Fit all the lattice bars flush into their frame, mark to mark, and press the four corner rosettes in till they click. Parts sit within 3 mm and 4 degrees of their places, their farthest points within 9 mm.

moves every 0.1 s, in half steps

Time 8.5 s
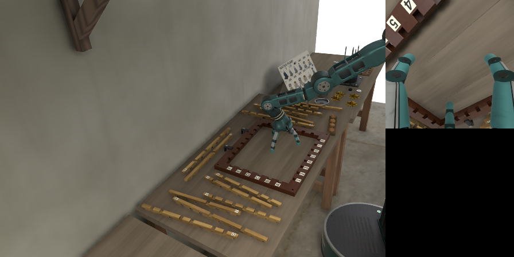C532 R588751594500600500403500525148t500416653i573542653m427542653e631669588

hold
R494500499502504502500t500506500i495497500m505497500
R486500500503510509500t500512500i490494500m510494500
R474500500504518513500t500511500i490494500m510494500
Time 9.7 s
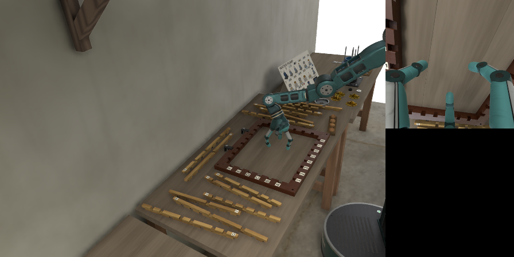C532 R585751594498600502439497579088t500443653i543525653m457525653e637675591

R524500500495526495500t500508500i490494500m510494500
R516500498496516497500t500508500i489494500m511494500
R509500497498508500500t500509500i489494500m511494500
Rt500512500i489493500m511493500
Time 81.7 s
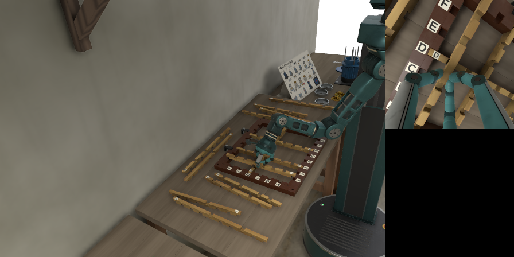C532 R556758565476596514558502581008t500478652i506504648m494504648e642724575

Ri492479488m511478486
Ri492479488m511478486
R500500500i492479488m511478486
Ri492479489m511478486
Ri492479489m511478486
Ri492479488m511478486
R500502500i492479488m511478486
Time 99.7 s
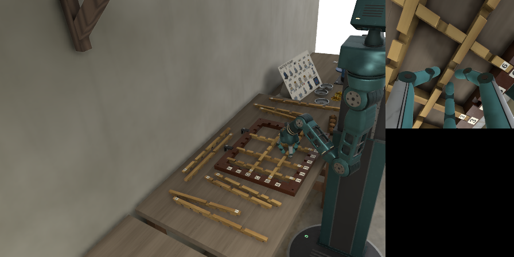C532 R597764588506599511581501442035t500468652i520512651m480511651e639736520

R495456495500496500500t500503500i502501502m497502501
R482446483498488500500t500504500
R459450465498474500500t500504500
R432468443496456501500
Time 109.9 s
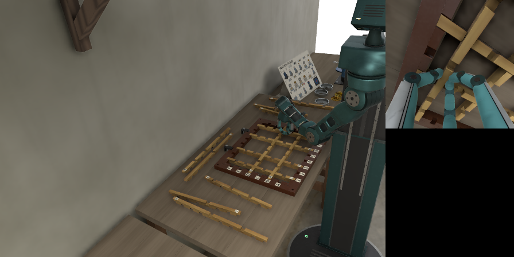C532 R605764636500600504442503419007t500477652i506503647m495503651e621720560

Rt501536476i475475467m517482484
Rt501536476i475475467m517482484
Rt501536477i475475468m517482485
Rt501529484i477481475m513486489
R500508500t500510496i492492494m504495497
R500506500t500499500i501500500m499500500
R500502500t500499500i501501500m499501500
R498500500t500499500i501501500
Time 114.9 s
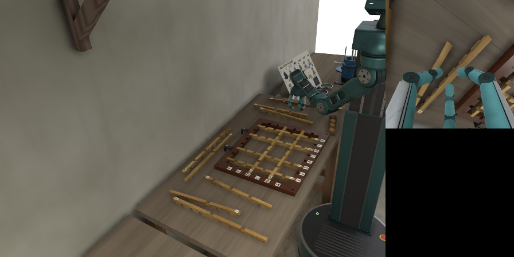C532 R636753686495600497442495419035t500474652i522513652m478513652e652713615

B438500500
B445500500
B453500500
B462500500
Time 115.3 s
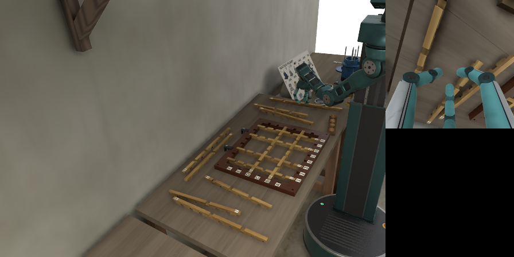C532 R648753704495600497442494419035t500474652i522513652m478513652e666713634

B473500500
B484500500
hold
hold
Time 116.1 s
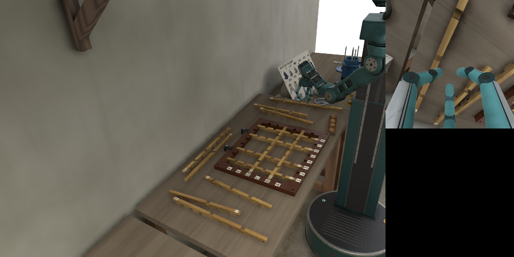C532 R654753711495600497442495419035t500474652i522513652m478513652e670713640

R502502525503494496500
R503508535505492495500
R503516537505492495500
R503522531505494497500
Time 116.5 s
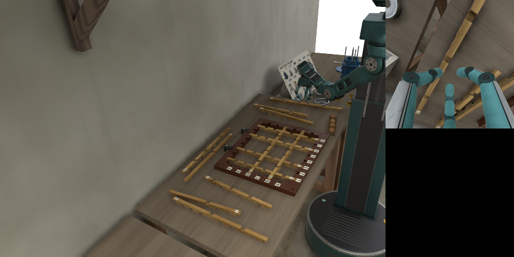C532 R654755718499600499446498416035t500474652i522513652m478513652e670710644

R503526519502496498500
R503518509
hold
hold
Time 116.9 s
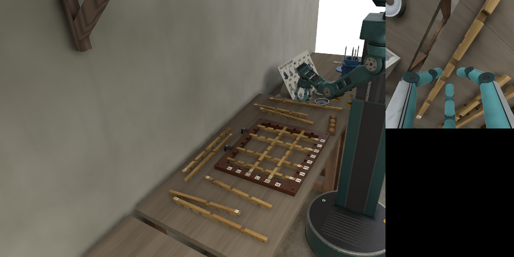C532 R655758720500600500448500415035t500474652i522513652m478513652e670709645

hold
hold
R496514497
R494528497
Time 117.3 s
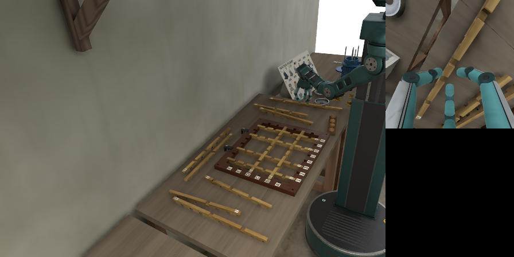C532 R654760720500600500447500415035t500474652i522513652m478513652e670709644

R494536497
R498532500t500502500i498499500m502499500
R500524498t500505500i496498500m504497500
R500516498
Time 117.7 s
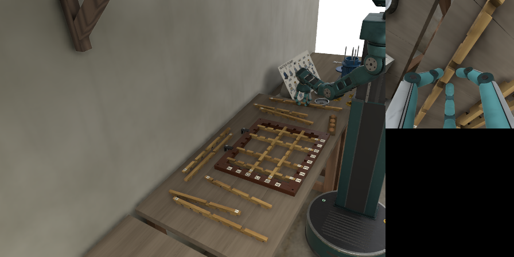C532 R654766720500600500447500415029t500477652i520512652m480511653e670710644

Rt500505500i496498500m504497500
Rt500499500i496498500m505497500
R498500498t500499500i496498500
Ri495497500m500500499
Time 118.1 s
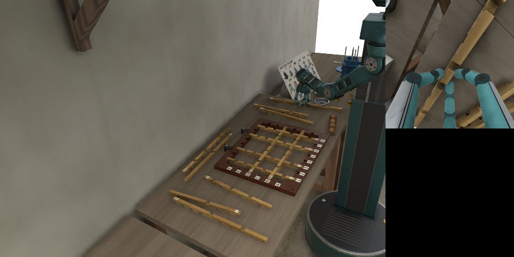C532 R654766720500600500447500415023t500478653i516509653m485509653e670710644

Ri495497500
R500500498i495497500m498501500
R498500498t500507497i492495495m509495496
R498500498t500520490i478487484m525486485
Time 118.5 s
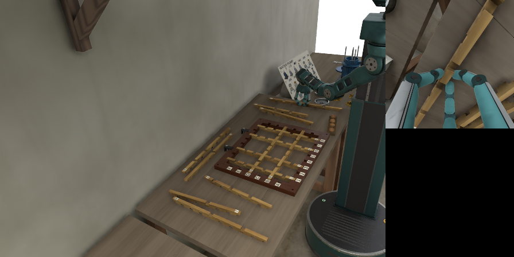C532 R654766719500600500447500415016t500478652i511506652m487507650e670710643

Rt500532481i467481470m535480471
Rt500535477i468481470m531482473
Rt500537476i473484475m526485477
Rt500535478i474484476m524485478
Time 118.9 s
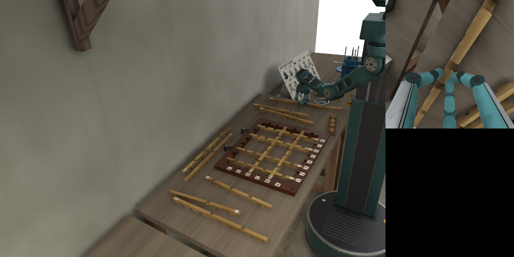C532 R654766719500600500447500415008t500477652i506503648m494504647e670711643

R500496500i474483476m524484478
R500482500i475483476m524484479
R498464498i475482476m524483479
R493446493500496498500i476482476m523483478
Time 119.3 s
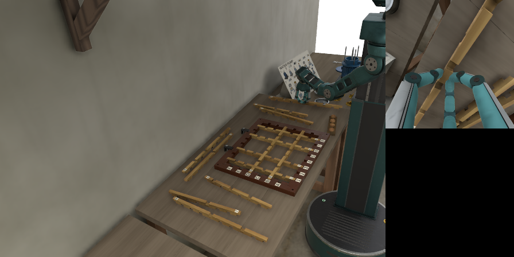C532 R653762719500600500448500415008t500477652i506503648m494503648e669710643

R483440481500492498500t500536477i476481476m523483478
R458452457500482500500i476481476m523482478
R434472431500470500500i477480476m522482478
R418488415500464500500i477480477m522482479
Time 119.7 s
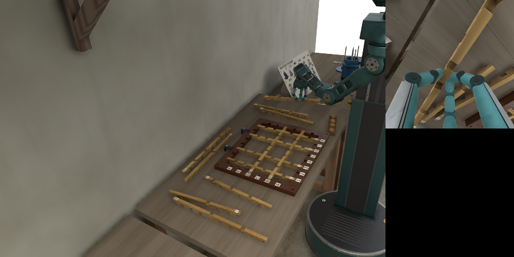C532 R646753711500600501458500409008t500477652i506503648m494503648e667714638

R414496410500462500500i477480477m522481479
R413500410500462500500i478480477m521481479
R413500410500462500500t500536476i478480477m521481479
R413500410500462500500i478479477m521481479
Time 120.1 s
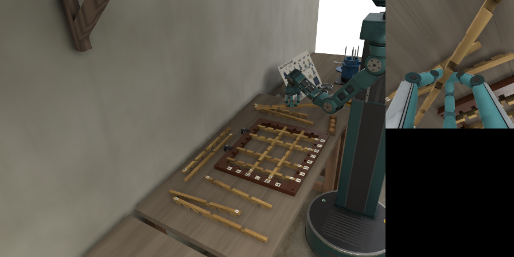C532 R626753690500600501488501401008t500477652i506503649m494503648e662720626

R414500410500462500500i479479478m520481480
R413500410500462500500i479479478m520481480
R413500410500462500500i479479478m520481480
R413500410498460500500i480479478m519481480
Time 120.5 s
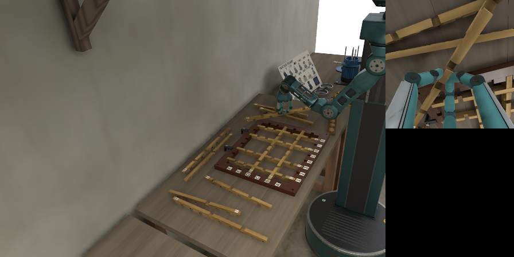C532 R608753672501600502515502401008t500477652i506503649m494503648e658723616

R413500410498460502500t500537476i480479479m519480481
R414498410500462502500i481478479m519480481
R414500410500462502500i481478480m518480482
R413500410500462500500i481478480m518480482
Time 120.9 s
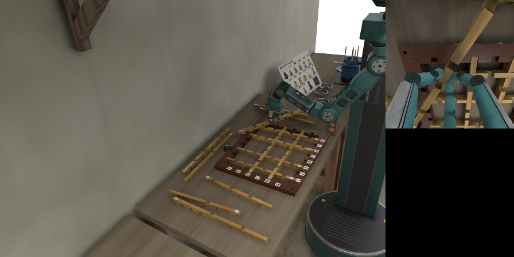C532 R590753653500600502542502409008t500477652i506503649m494503648e652722609

R412500412500462500500i482478480m517480482
R413498410500462502500t500537475i482478480m517480482
R414498410500462502500i482478480m517480482
R416500412500462502500i483477481m516480483
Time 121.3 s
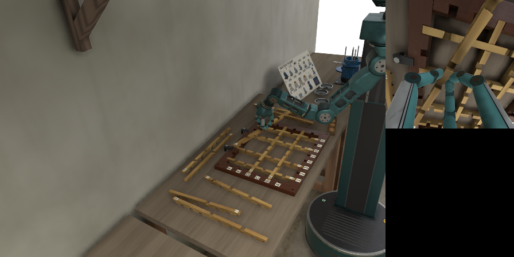C532 R572753635499600502565502424008t500477652i506503649m494503648e644719603

R418500415500464502500i483477481m516479483
R429506424500468502500i484477481m516479483
R439512436500474502500i484477482m515479484
R460524458500482502500i484477482m515479484
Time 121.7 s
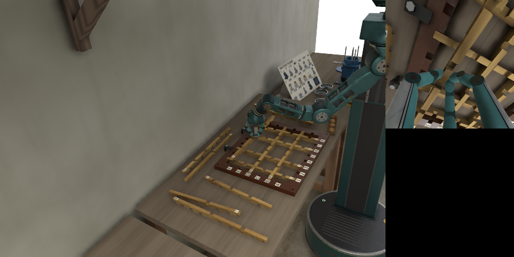C532 R558755620499600502579502439008t500477652i506503649m494503648e637714597

R475528476500490502500i485477482m514479484
R491522491t500537474i485477482m514479484
R496506497500498502500i485477482m514479484
Ri485477482m513478484
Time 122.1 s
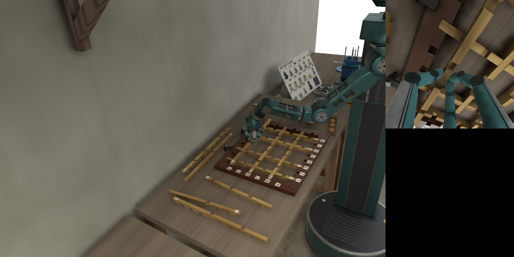C532 R556759618498600502581503442008t500477651i506503649m494504648e635713596

Ri485477483m513478485
Ri485477483m513478485
Ri485477483m512477485
Rt500538474i486477483m512477484
Ri486477483m512477485
Ri486477483m512477485
R500502500496500497500i486477483m512477485
R500508500493500495500i486477483m512477485
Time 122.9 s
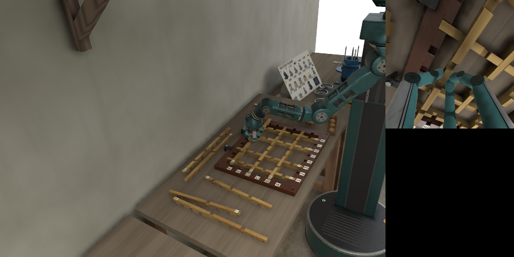C532 R556759618498600501581502442008t500477651i506503649m494504648e635713596

R500512502i486477483m512477485
R502518502i486477483m512477485
R502520500i486477483m512477485
R502522498i486478483m512477485
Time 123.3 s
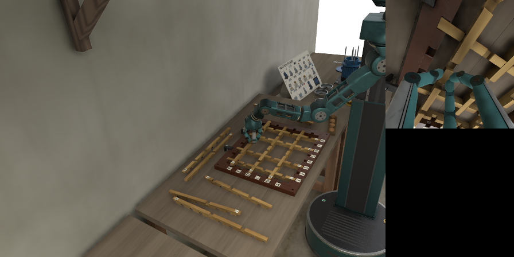C532 R556762618500600498581499442008t500477651i506503649m494504648e635712597

R500522500i486478483m512477485
R500522500i486478484m512477486
Ri486478484m512477486
Ri486478484m512477486
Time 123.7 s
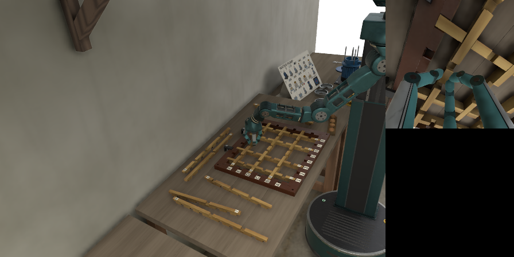C532 R556765618500600498581499442008t500477651i506503648m494503648e635713597

Ri486478483m511477485
Ri486478484m511477486
Rt500538473i486478484m511477486
Ri486478484m511478486
Rt500531481i486485488m511485489
Rt500511495i496494497m503494497
Rt500499500i501500500m499500500
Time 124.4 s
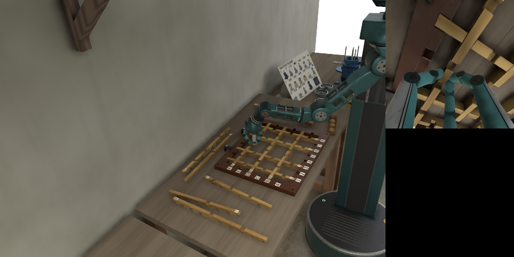C532 R556766618500600499581499442009t500476651i506504649m493504648e635713597

Rt500499500i501501500
R500502500t500499500i502501500m499501500
Rt500499500i502501500m498501500
Rt500497500i503502500m496502500
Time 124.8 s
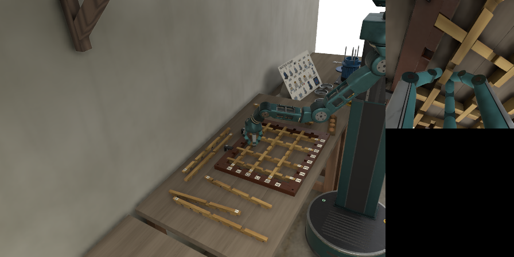C532 R556766618500600499581499442014t500474652i508505649m492505648e635713597

Ri503502500
hold
Rt500501500i507504502m493504502
Ri509505502m491505503
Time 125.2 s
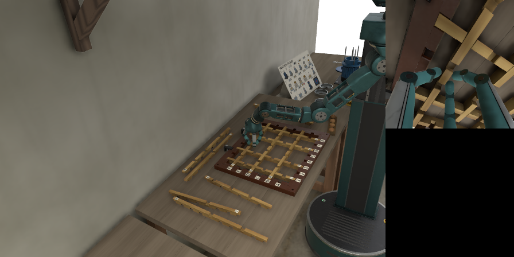C532 R556766618500600498581499442021t500471652i512507649m488507649e635713597

Rt500502500i509505502m491505503
Rt500502501i506504502
R498498502m496502501
Rt500501500i502501501m498501501
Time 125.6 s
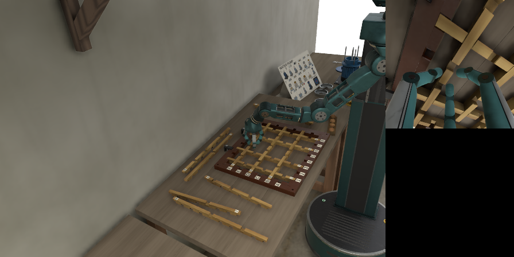C532 R556766618500600499581499442033t500474653i521512652m479512652e635713597

R498496502
R500492500
R500476500
R504462499500502500500
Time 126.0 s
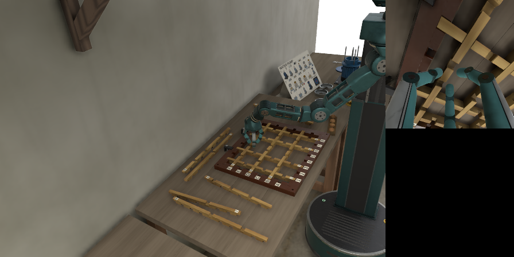C532 R555762618500600499581499442034t500474652i522513652m478513652e634712597

R517448496500512500500
R540446492500524500500
R569462484500540500500
R595482476500554500500
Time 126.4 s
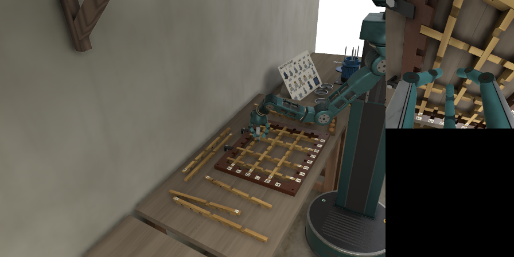C532 R565753616499600499568500426034t500474652i522513652m478513652e638716595

R611496472500564498500
R611500474500566498500
R601500477498560498500
R586502481498552498500
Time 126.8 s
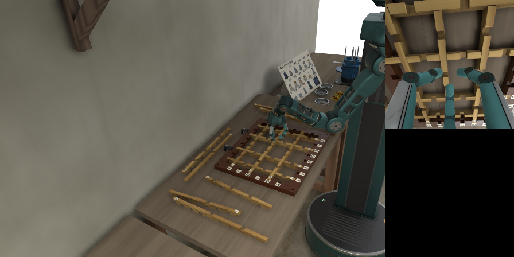C532 R587753611498600499530499405034t500474652i522513652m478513652e651725591

R567502484500540498500
R550502489500530498500
R527500494500516498500
hold
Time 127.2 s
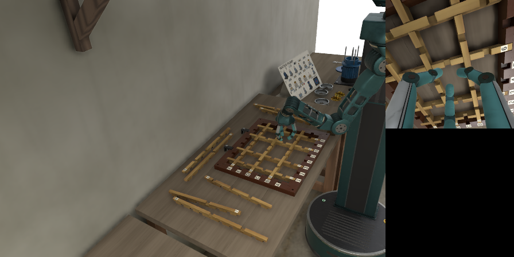C532 R596753609498600499513500401034t500474652i522513652m478513652e656728589

hold
hold
R500498500
R502486498e498486500
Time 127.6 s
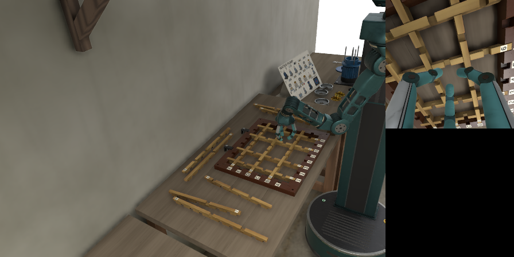C532 R595753609498600499513499401034t500474652i522513652m478513652e656728589

R500470498e500470500
R500456500e498456500
R500448502e496452501
R500448500e496452501
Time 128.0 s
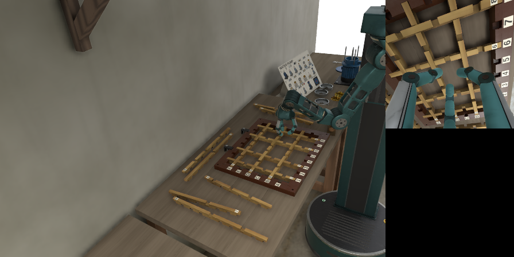C532 R595743609498600499513499401034t500474652i522513652m478513652e656720589

R500450500e496454499
R500456500e498456500
R500458500e500456500
R500458500e500454500
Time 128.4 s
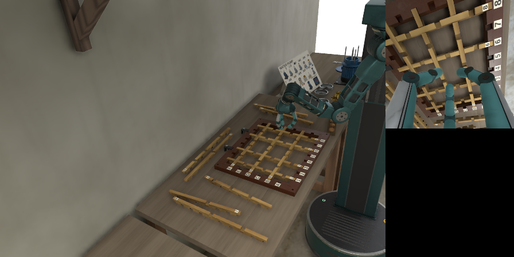C532 R595734609499600499513499401034t500474652i522513652m478513652e655711589

R500456500e500454500
R500454500e498454500
R500456500e500456500
R500466500e504458501
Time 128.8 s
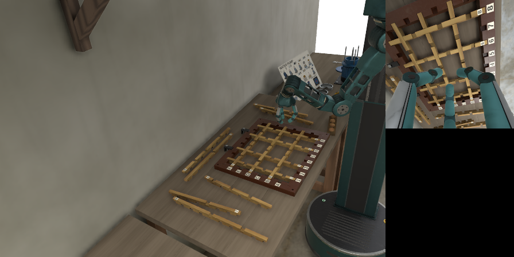C532 R595725609498600499513499401034t500474652i522513652m478513652e655702589

R500482500e504472501
hold
hold
hold
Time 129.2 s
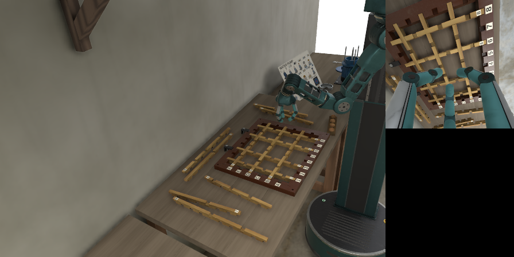C532 R595724609499600499513499401034t500474652i522513652m478513652e656698589

hold
hold
B505500500
B518500500
R500500498 B535500500
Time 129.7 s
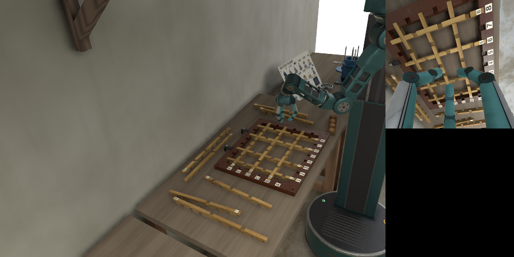C532 R594723608498600499513499401034t500474652i522513652m478513652e654698587

B548500499
B553500499
B551500499
B541500499
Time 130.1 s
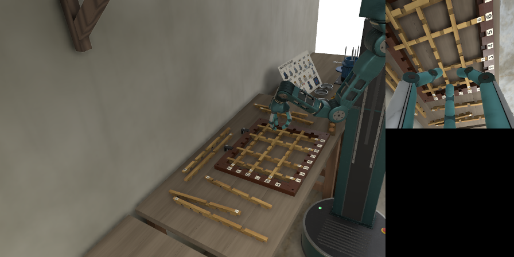C532 R581724590499600500513500401034t500474652i522513652m478513652e643698570

B525500499
B509500498
B502500493
B504500483
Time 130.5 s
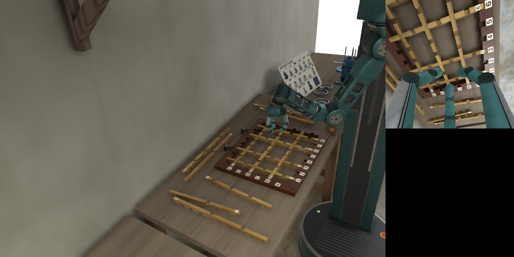C532 R578724586499600499512500401034t500474652i522513652m478513652e639698565

B510500472
R495502495500502498500 B514499462
B517499454
B520499446
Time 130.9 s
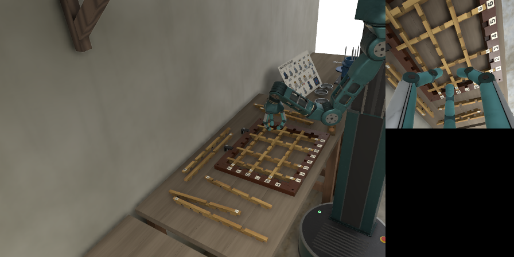C532 R576724593499600499501499400034t500474652i522513652m478513652e634698566

B523499439
B525498431
B527498425
B529498422
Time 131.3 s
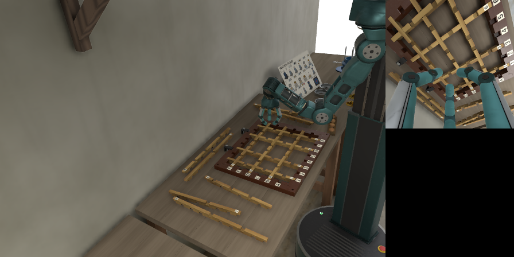C532 R575723607499600499482499402034t500474652i522513652m478513652e626698569

B531498419
B531498416
R500500502 B531497413
R501500504 B531497414
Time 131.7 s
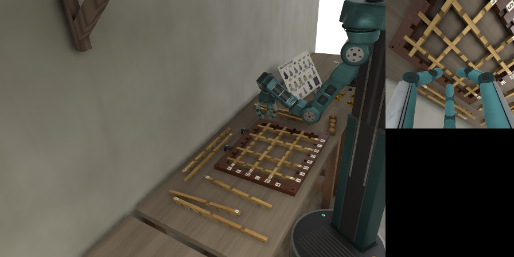C532 R576724623499600500459499409034t500474652i522513652m478513652e617698575

B531497416
B531497419
B529498422
B527498427
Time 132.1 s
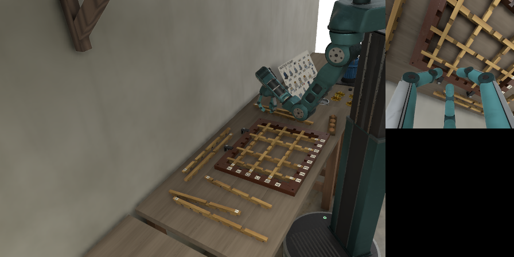C532 R581724639499600500439499421034t500474652i522513652m478513652e609698583

B525498432
B523498437
B520498446
R500500498 B517499453
